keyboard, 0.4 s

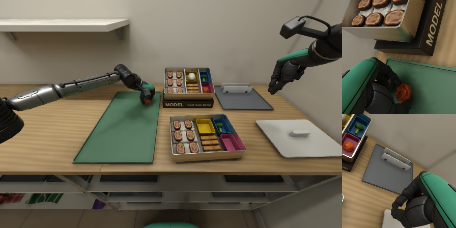R 337 196 338, -1 100 1, 26 0 97, 0, tips 14 38 124, 18 49 125, 6 44 71, -10 41 64, -22 39 57. L -130 372 518, -19 97 17, -64 1 -77, 20, tips 15 -22 124, 15 -71 125, 7 -44 70, -9 -40 63, -21 -39 57. Base. Head 0 34. Camera 400, 0 67 74, 100 0 0

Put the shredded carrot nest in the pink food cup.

L> r13 x15 ring -1 -1 -1
